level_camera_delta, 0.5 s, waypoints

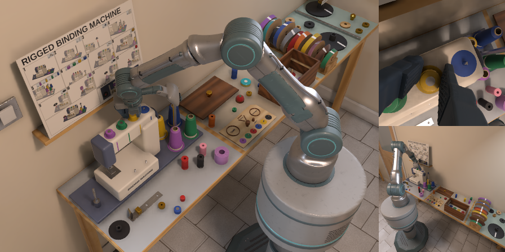R -189 1074 1049, -2 92 40, 99 -4 14, 26. Base. Camera 1341, 0 74 68, 100 0 0

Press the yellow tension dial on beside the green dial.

R504488494500500499510 B500500500
